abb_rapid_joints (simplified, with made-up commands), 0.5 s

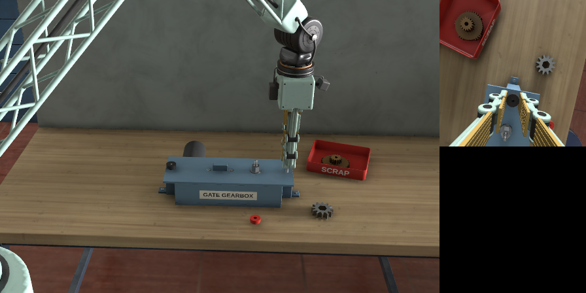R joints 51 43 93 0 44 -144, 551 -653 122, 0 0 -100, -100 -5 0, 25. Torso joints 150. Base. Camera -731 -521 884, 87 3 -50, 4 -100 1
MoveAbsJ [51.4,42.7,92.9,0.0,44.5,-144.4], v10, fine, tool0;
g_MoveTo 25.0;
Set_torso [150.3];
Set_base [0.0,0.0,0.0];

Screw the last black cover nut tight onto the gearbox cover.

MoveAbsJ [51.4,43.6,93.3,0.0,43.2,-144.3], v30, fine, tool0;
g_MoveTo 21.5;
Set_base [0.1,0.1,0.0];
